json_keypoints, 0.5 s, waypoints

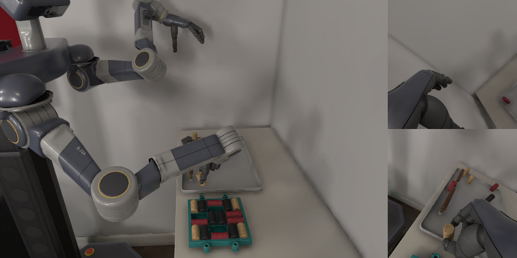R 511 -113 934, -24 2 -97, 2 100 1, 8, tips 16 30 124, 16 62 126, 6 44 64, -10 42 58, -22 41 52. L 489 304 1287, 31 8 -95, -95 12 -30, 96, tips 15 12 123, 21 -106 124, 4 -106 125, -13 -107 122, -28 -104 102. Base. Camera 464 -827 1471, 3 89 -45, 100 -5 -2
{"right": {"points": [539.7, -114.8, 1050.4, 511.1, -126.9, 933.6, 511.6, -98.5, 934.0], "thumb": [15.5, 29.9, 124.1], "index": [15.9, 62.2, 125.6], "middle": [6.4, 44.3, 64.3], "ring": [-10.2, 41.8, 57.6], "little": [-21.5, 41.0, 52.4]}, "left": {"points": [452.1, 293.8, 1401.0, 434.5, 311.0, 1270.1, 544.2, 296.5, 1304.8], "thumb": [15.1, 12.0, 123.1], "index": [21.1, -105.7, 124.2], "middle": [4.0, -106.2, 125.3], "ring": [-12.5, -106.9, 121.5], "little": [-28.1, -104.4, 102.2]}, "base": [0.0, 0.0, 0.000]}

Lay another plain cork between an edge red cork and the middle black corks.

{"right": {"points": [486.2, -163.4, 1046.6, 524.8, -168.1, 932.7, 525.4, -148.1, 933.8], "thumb": [16.2, 37.6, 122.4], "index": [16.9, 54.5, 123.5], "middle": [6.4, 43.9, 64.5], "ring": [-9.5, 40.7, 58.6], "little": [-21.1, 40.8, 52.6]}, "left": {"points": [453.1, 293.7, 1401.5, 434.4, 310.8, 1270.7, 544.5, 297.2, 1304.6]}, "base": [0.2, -0.3, 0.000]}
